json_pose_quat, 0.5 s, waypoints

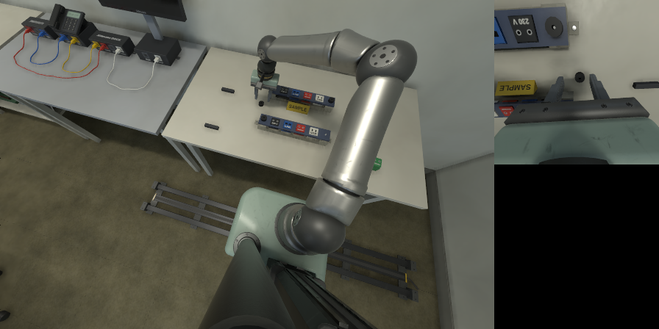R 558 265 79, 0 0 -100, -4 100 0, 50. Base. Camera -14 166 687, 35 11 -93, 29 -96 0
{"arm": {"position": [0.558, 0.265, 0.079], "rotation": [0.001, 0.022, -1.000, -0.002], "gripper": 0.050}, "base": [0.000, 0.000, 0.000]}

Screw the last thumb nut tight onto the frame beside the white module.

{"arm": {"position": [0.583, 0.274, 0.077], "rotation": [-0.001, 0.133, -0.991, -0.002]}}
